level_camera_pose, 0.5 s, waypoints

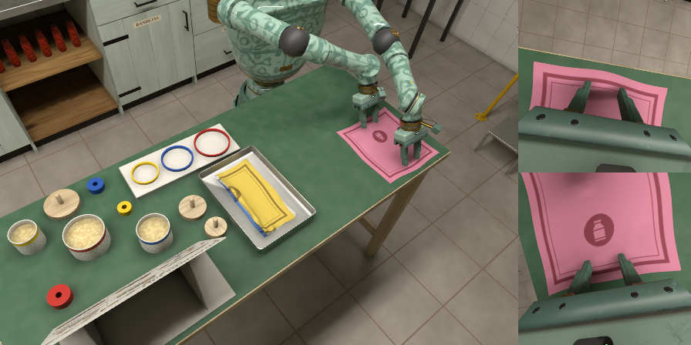R 457 1047 1042, 23 91 -35, -83 0 -56, 48. L 571 1046 873, 23 90 -36, -83 0 -56, 48. Base. Camera 1905, 4 80 60, 100 -5 0
R614762511523591465417500444048 L643761468523590464417500444048 B500500500

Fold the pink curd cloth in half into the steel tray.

R614763510 L643763468523590464417500444045
